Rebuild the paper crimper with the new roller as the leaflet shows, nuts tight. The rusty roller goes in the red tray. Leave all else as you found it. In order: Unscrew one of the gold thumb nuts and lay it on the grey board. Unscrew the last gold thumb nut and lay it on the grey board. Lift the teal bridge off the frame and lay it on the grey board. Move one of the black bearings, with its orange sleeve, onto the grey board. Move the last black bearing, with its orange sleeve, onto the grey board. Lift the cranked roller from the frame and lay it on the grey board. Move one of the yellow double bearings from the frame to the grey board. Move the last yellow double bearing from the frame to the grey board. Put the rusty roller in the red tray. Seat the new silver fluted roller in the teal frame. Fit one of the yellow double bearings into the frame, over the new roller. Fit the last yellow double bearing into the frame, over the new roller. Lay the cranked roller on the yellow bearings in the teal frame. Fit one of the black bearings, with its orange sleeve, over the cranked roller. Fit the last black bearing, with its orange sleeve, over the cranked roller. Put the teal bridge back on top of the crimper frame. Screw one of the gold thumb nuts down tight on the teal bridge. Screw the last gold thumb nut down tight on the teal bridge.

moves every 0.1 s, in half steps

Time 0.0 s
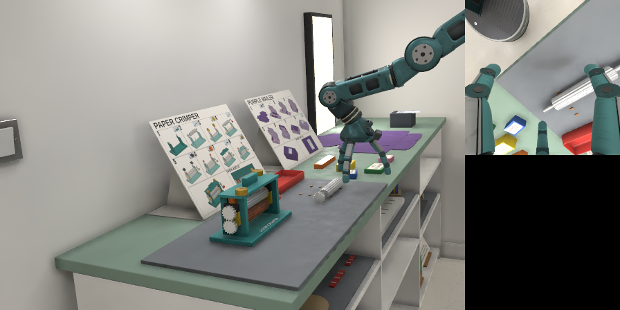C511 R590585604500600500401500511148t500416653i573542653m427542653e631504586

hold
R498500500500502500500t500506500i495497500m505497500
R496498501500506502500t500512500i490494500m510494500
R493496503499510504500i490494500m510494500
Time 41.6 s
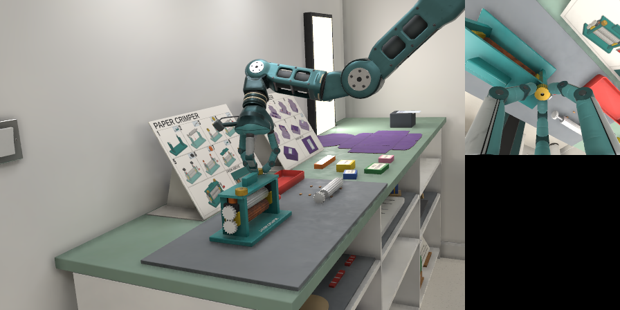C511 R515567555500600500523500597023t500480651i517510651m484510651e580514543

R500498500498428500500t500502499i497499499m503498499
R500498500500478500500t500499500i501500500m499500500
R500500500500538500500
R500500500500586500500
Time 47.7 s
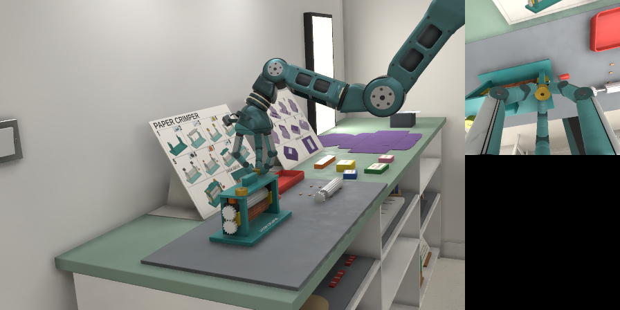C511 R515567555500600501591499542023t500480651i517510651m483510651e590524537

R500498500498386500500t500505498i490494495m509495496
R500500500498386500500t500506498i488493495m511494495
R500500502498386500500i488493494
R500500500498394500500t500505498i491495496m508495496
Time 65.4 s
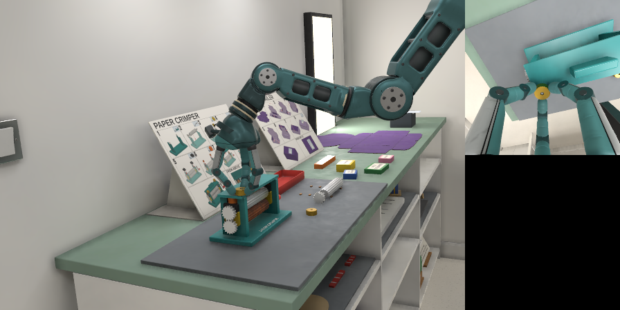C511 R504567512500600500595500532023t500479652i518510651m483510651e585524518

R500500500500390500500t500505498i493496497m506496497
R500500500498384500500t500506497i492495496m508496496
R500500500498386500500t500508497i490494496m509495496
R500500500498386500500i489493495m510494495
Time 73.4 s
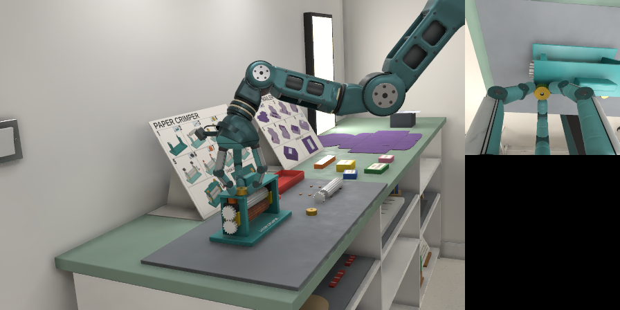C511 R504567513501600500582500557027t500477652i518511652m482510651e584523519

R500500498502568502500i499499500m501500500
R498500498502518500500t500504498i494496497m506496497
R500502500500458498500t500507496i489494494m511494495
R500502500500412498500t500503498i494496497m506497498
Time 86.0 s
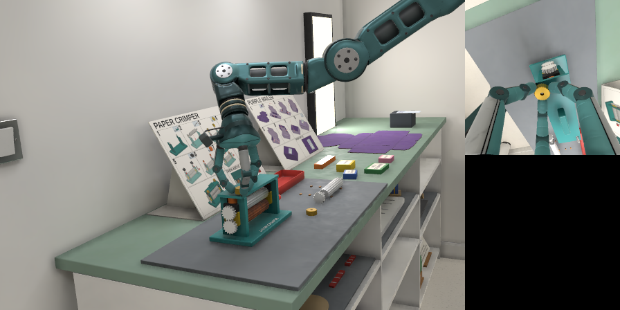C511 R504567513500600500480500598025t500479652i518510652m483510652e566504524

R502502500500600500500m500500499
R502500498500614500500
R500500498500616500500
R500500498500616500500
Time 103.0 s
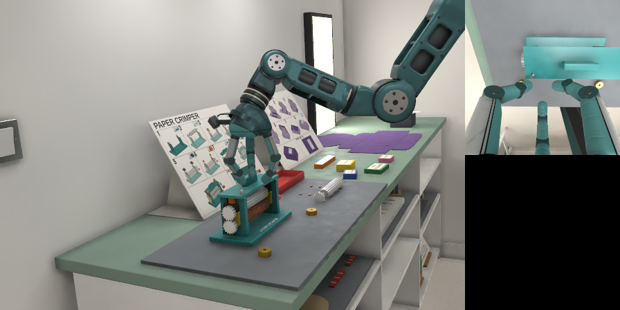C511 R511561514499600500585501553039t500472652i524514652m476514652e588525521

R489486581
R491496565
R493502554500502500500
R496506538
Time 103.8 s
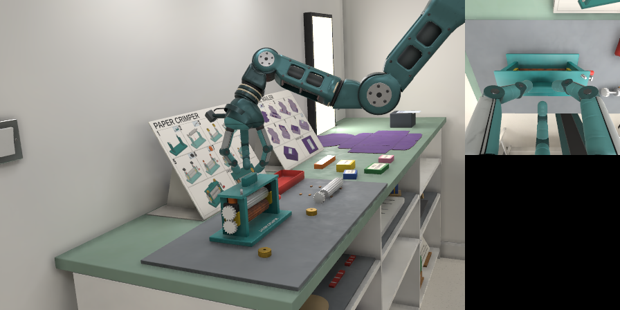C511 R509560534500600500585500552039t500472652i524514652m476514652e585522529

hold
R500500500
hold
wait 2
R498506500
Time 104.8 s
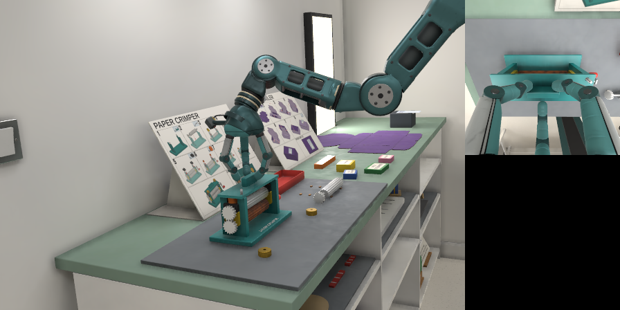C511 R508565534500600500585500552039t500472652i524514652m476514652e586523529

R500518500
R500510500
hold
hold
Rt500502500i498499500m502499500
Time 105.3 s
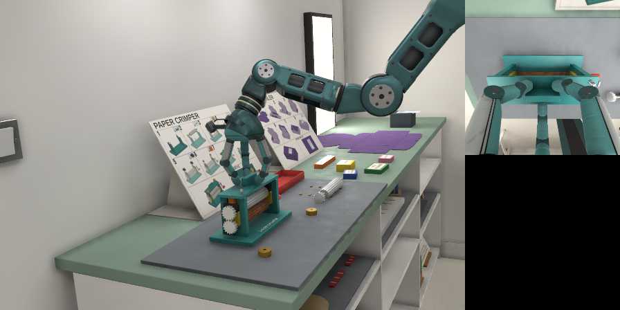C511 R508567534500600500585500552039t500472652i524514652m476514652e586523529

Rt500508500i493496500m507496500
Rt500512500i490494500m510494500
Rt500511500i490494500m510494500
Rt500503499i496498499m504498499
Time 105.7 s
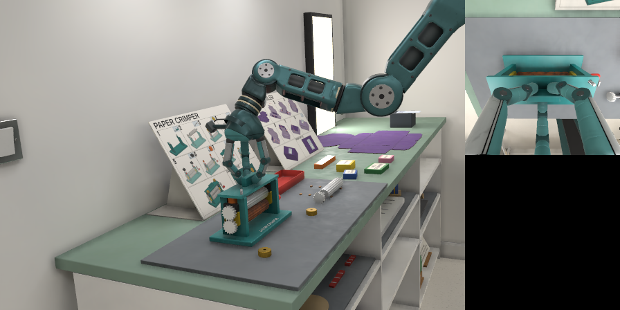C511 R508567534500600500585500552020t500483653i515509653m483510653e586523529

Rt500505497i493496496m508495496
Rt500508495i489493493m513492492
Rt500509496
Rt500508497i490494495m514492492
Ri490494495m514492493
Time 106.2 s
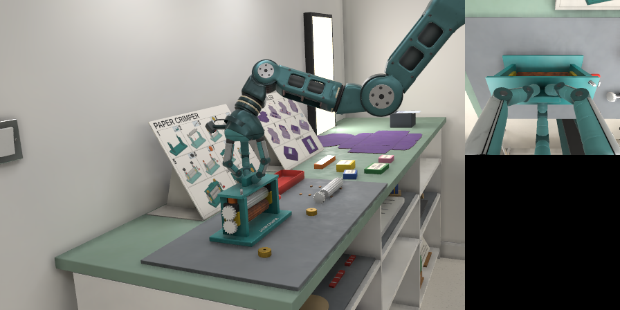C511 R508567534500600500585500552015t500486650i512507650m484509652e586523529

hold
hold
R500494500
R500490500
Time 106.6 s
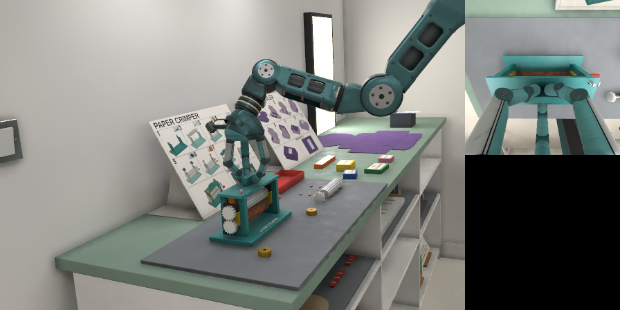C511 R508566534500600500585500552014t500487650i511506650m483510653e586523529

R500484500
R500478500
R500476500
R500476500
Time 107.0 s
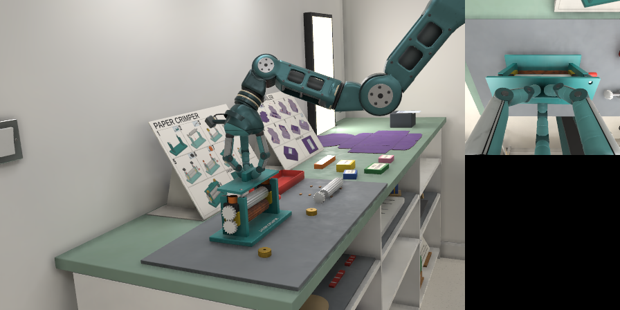C511 R508563534500600500585500552013t500487650i511506650m483510653e586523529

R500480500
R500486500
hold
hold
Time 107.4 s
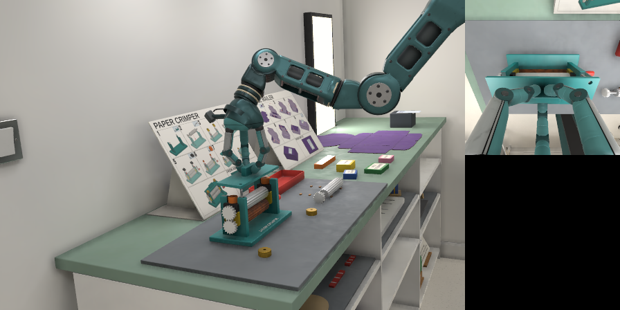C511 R508560534500600500585500552013t500487650i511506650m483510653e585522529

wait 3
R507492495
R518488491
R529486484
R540486480
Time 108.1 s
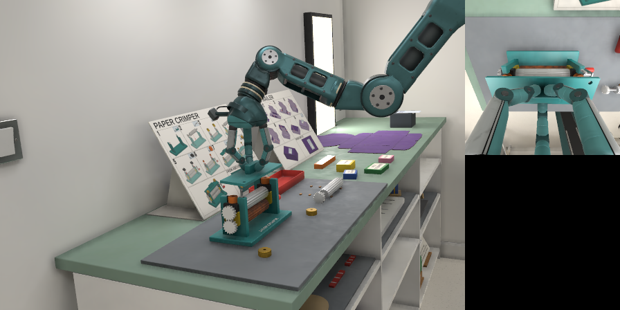C511 R511559533500600500585500552013t500487650i511506650m483510653e587524528

R549494474
R553506472
R551528472
R545546475
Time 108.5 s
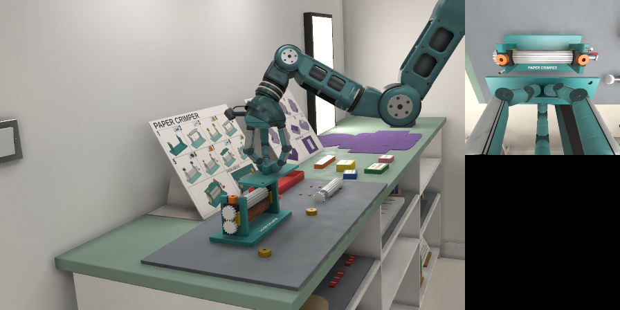C511 R521560527499600500585501552013t500487650i511506650m483510653e596530525

R536568479
R529582484
R522586489
R513582494
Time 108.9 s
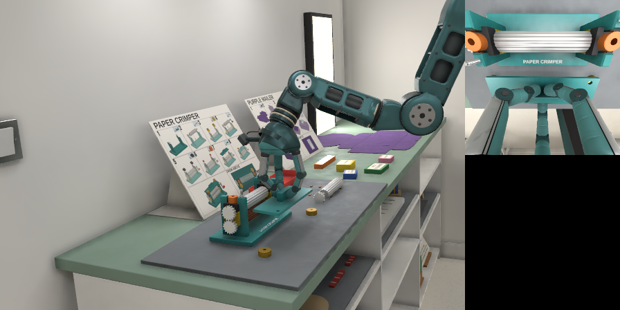C511 R528576524500600500585500552013t500487650i510506650m483510653e606535522

R507572497
R504560499
R502542498500500500500
R502530500
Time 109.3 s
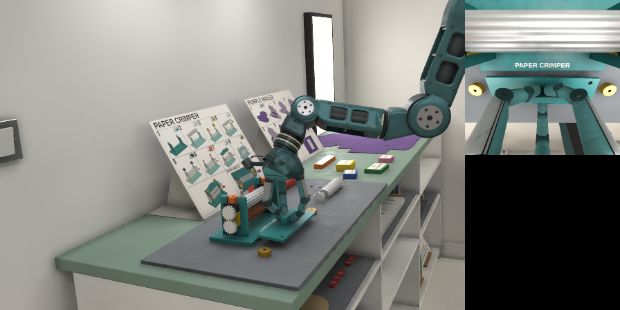C511 R529589523500600500585500552013t500487650i510506650m483510653e609536522

R500522500
R500516500
hold
hold
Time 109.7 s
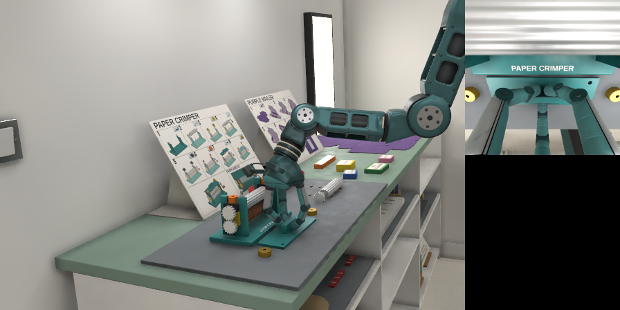C511 R529593523500600500585500552013t500487650i510506650m483510653e609536522

hold
R500500500500498500500t500503498i494497496m513493493
Rt500497500i501501499m506497496
Rt500490502i509505502m498501499
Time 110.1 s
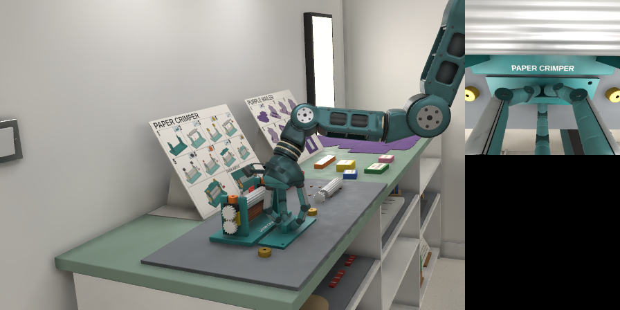C511 R529593523500600500585500553014t500487650i511506650m483510652e609536522

Rt500488502i511506502m495503500
Rt500489502i511506503m495503500
Rt500495501
Ri502501500
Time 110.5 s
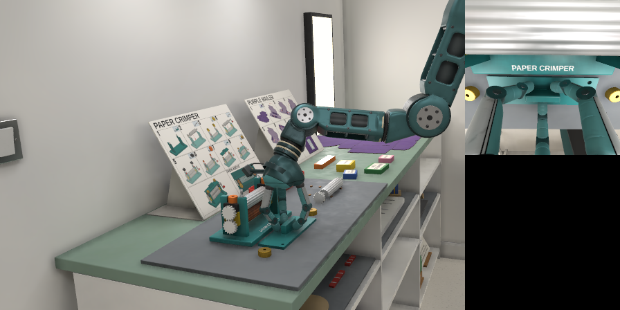C511 R529593523500600500585500553034t500474652i522513653m478513652e609536522

R502492500
R502480500t500501500i499500500
R500466500
R498456500t500498500i502501500m498501500
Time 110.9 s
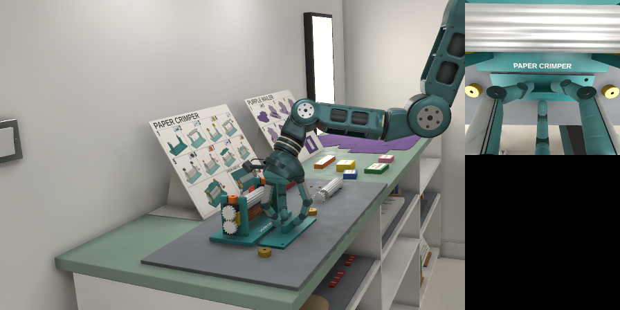C511 R529589523500600500585500553035t500475653i522513652m477513652e609536522

R494444497i502501500
R489432494
R476424488
R462422482
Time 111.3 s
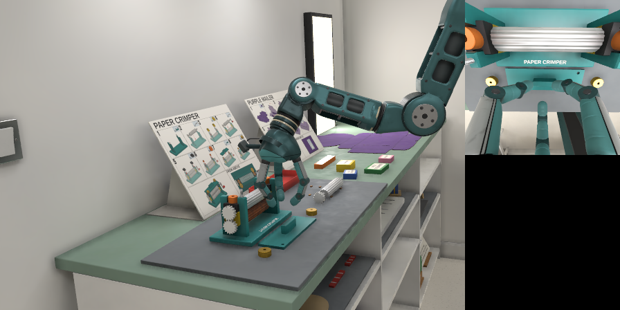C511 R527578523500600500585500553039t500472653i524514652m476514652e605534522

R450426474
R442436470
R438454468
R442470470
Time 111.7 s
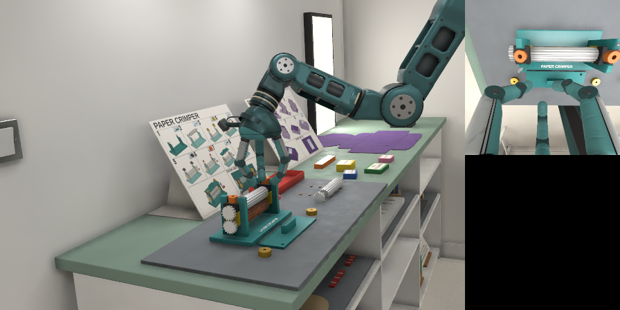C511 R515563516500600500585500553039t500472653i524514652m476514652e592528521

R449486476
R459498479
R474508486
R487512492
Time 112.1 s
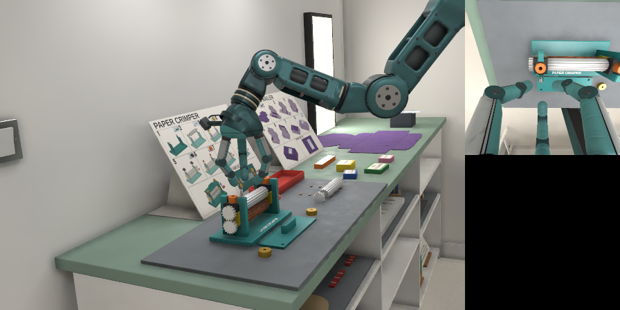C511 R506562512501600500585499553039t500472653i524514652m476514652e584523519

R494510497
hold
hold
hold
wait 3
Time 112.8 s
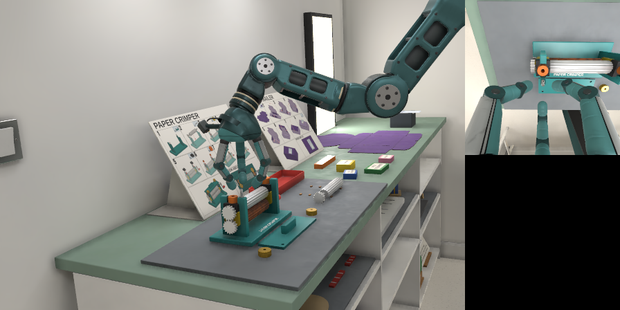C511 R506563511500600500585500553039t500472653i524514652m476514652e584523519

R500506500500502500500
R500512500
R500520500500502500500
R500524502
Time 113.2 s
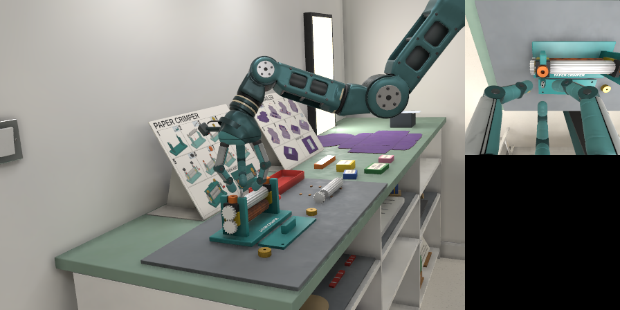C511 R506565511500600500585500552039t500472653i524514652m476514652e585523519

R500530502
R502532500
R502530500
R500524500
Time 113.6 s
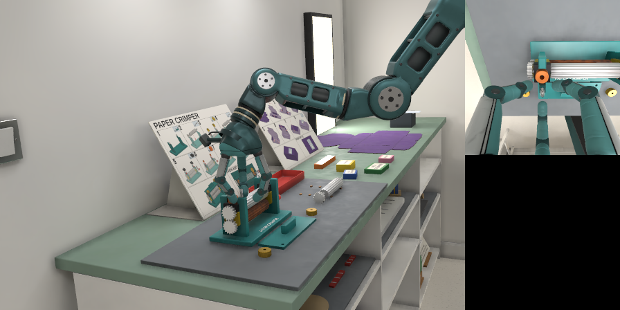C511 R506571512500600500586500552039t500472653i524514652m476514652e586524519

R500518500
R500512500
R500508500
hold
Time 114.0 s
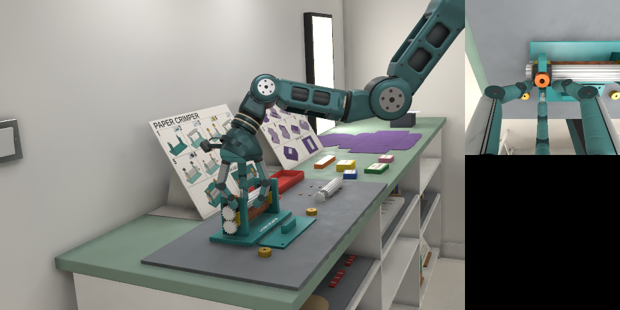C511 R506574512500600500586500552039t500473652i524514652m476514652e586524519

hold
Rt500502500i498499500m502499500
Rt500505500i496498500m504498500
hold
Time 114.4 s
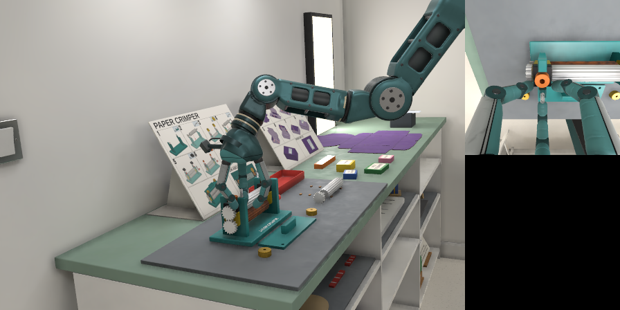C511 R506574512500600500586500552037t500474652i523513652m476514652e586524519

Rt500502500i499499500m504498500
Rt500499500i500500499m504498500
Rt500503499i495497498m503498499
Rt500507497i491495496m506497497
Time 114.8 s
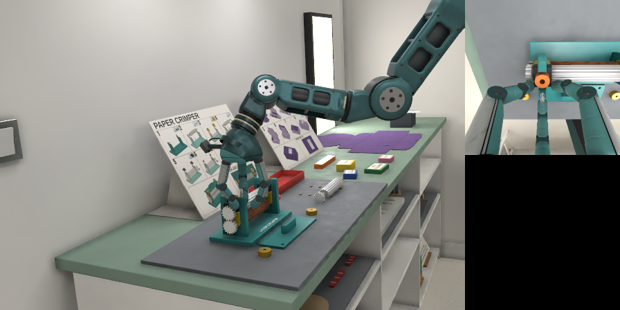C511 R506574512500600500586500552031t500475653i522513652m481511652e586524519

Rt500510496i488493495m509495495
Rt500510496m507496496
hold
Rt500506498i492496497m498501501
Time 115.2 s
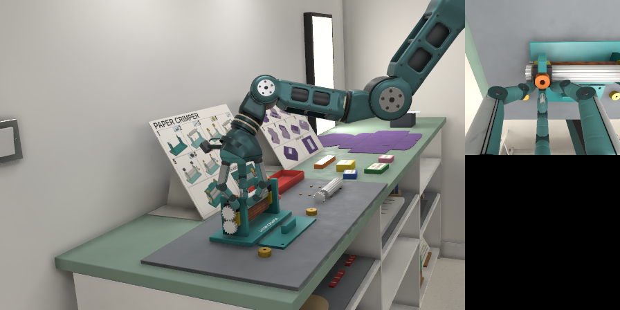C511 R506574512500600500586500552024t500477652i521512652m489507648e586524519

Rt500504499i495497499m494503503
hold
R500498500
R500490500
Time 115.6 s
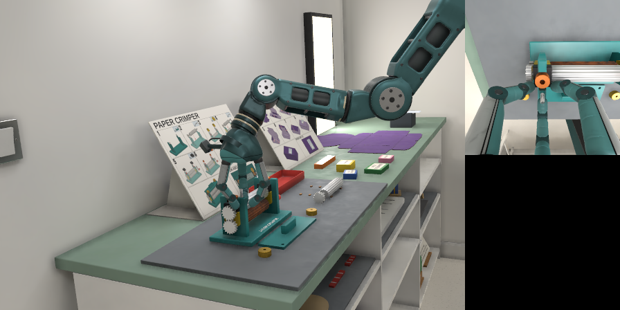C511 R506574512500600500586500552028t500476652i521512653m484509650e586524519

R500478500
R500466500
R500458500
R500454500
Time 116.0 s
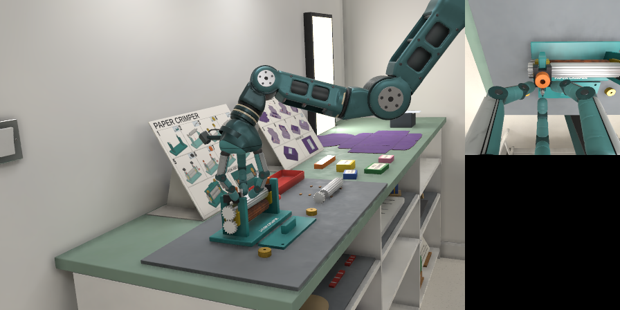C511 R506568512500600500586500552028t500477652i521512653m483510651e586524519

R500454498
R505458497
R510464491
R523476483
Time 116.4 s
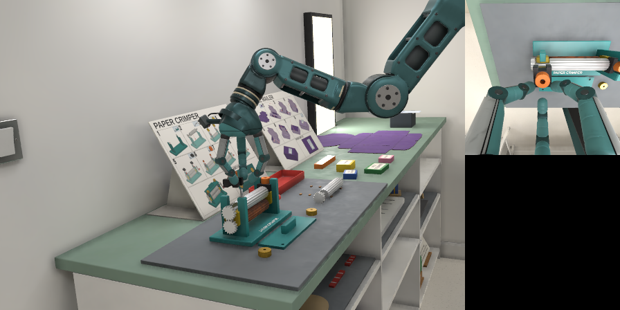C511 R507559511500600500586500552028t500477652i521512653m483510651e584523518

R537488474
R551504464
R558518453
R565536448
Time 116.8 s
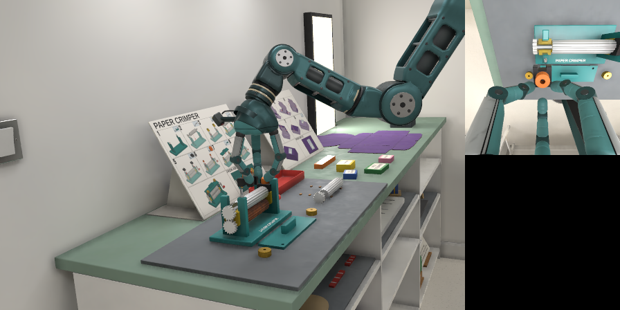C511 R516560504500600500586500552028t500477652i521512653m483510651e592528515

R570550445
R569564448
R565572452
R551578460
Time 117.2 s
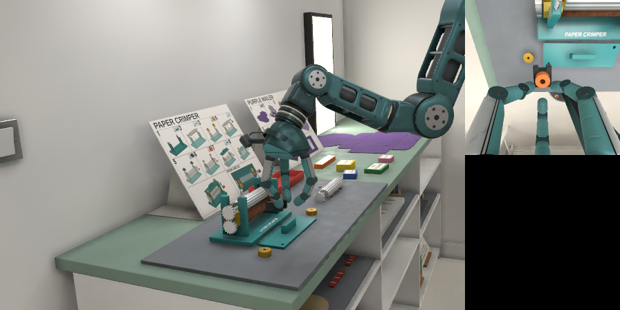C511 R530572493500600500586500552028t500477652i521512653m483510651e607535512

R539576470
R526570480
R516560488
R507548493
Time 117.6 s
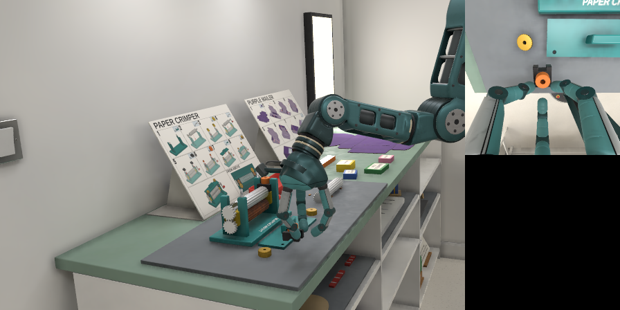C511 R536586488500600500586500552028t500477652i521512653m483510651e615537512

R504536499
R500524500
R500516500
R500508500
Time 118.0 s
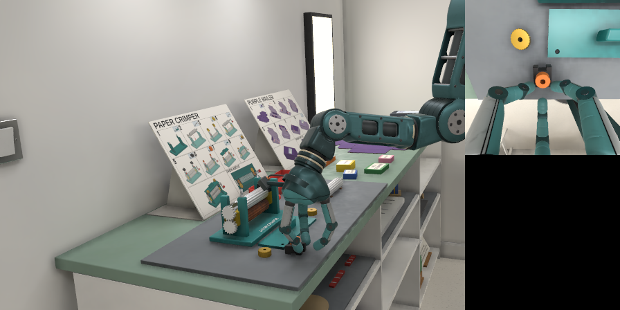C511 R536592488500600500586500552028t500477652i521512653m483510651e616538512

hold
R500500500
hold
Rt500503499i496497498
Rt500501500i498499500
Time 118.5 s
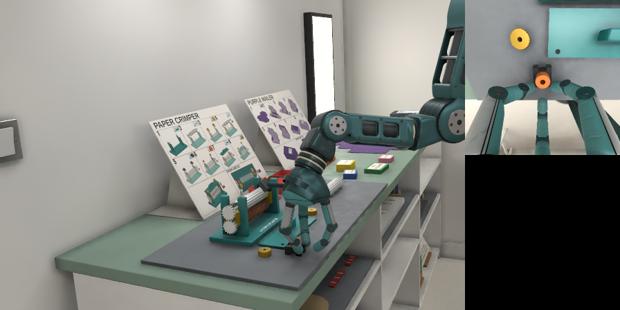C511 R536593488500600500586500552028t500477652i521512653m483510651e616538512

Rt500499500i501500500
Rt500499500i501501500m499501500
Rt500498500i502501500m498501500
Rt500498500i502501500m497502500
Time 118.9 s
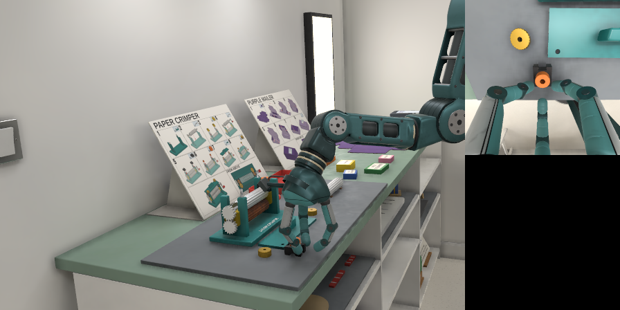C511 R537593488500600500586500552031t500475653i523513653m483510651e616538512

Rt500498500i502501500
Rm497502501
R500492500m496502501
R500482500i500500499
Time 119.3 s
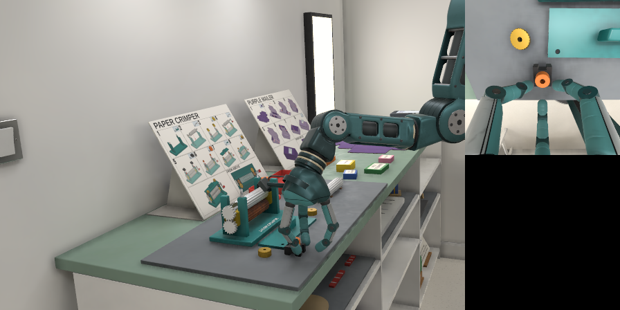C511 R536592488500600500586500552037t500473653i525514653m479512651e616538512

R500468502m497502501
R499458504
R498450514
R495446530
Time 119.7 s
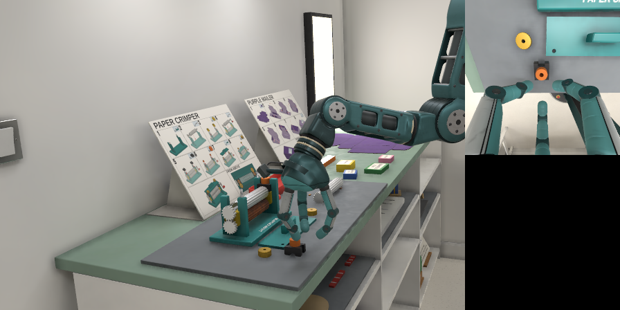C511 R536584489500600500586500552038t500473653i524514652m477514652e615537512

R492448551
R488450571
R486456587
R482460598
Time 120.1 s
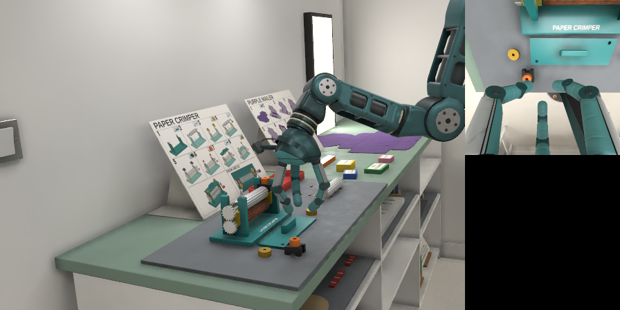C511 R534574503500600500586500552039t500473653i524514652m476514652e612537516

R481466604
R483470605
R483474605
R483478603
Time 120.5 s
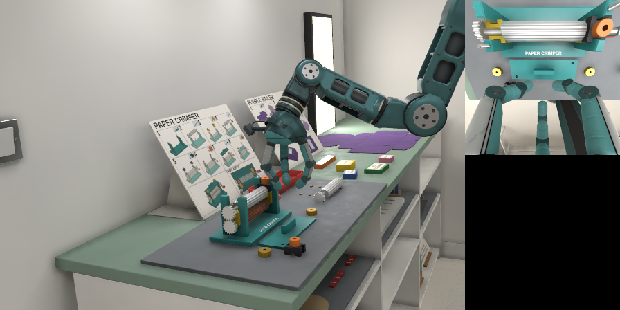C511 R530567524500600500586500552039t500473653i524514652m476514652e606534523

R485482595
R486486585
R489490569
R491492557
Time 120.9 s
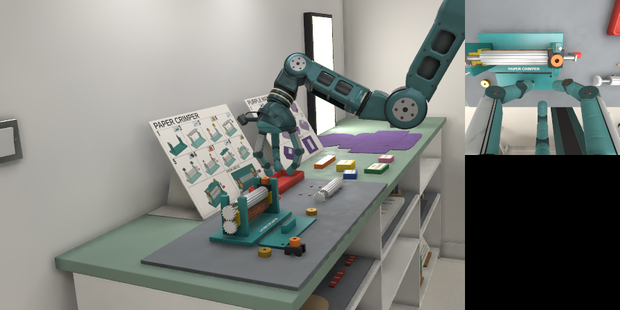C511 R527564542500600499586500552039t500473653i524514652m476514652e600531530

R493494541
R495496530
R497498516
hold
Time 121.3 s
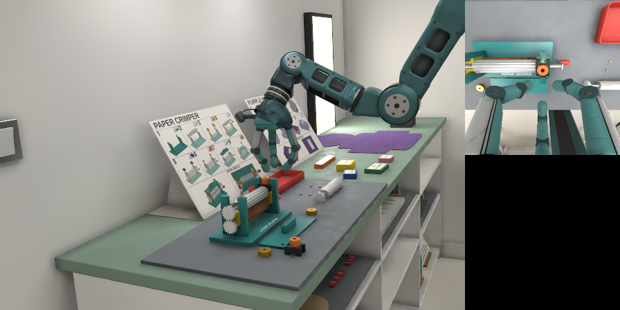C511 R526563549500600500586500552039t500473653i524514652m476514652e598529534

hold
R500500500
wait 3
R500504500
R500510500
R500520500
